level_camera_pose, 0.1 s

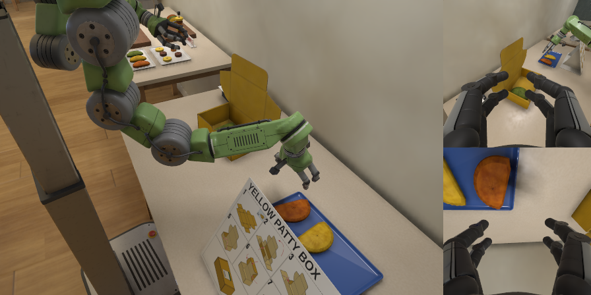R 239 669 676, 25 90 35, -60 -14 79, 95, tips 18 -56 147, 18 55 147, -18 56 147, -18 -56 147. L -163 446 1192, 83 38 -42, -45 0 -89, 30, tips 18 23 147, 18 -23 146, -18 -23 147, -18 23 147. Base. Camera 1618, 0 65 76, 100 0 0
R560667419525590535440486579095t500500500i500500500m500500500r500500500 L459611548583538458455500411030t500500500i500500500m500500500r500500500 B500500500

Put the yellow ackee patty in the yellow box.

R564669406519595525442491581096m500501500 Lm500499501r500500499
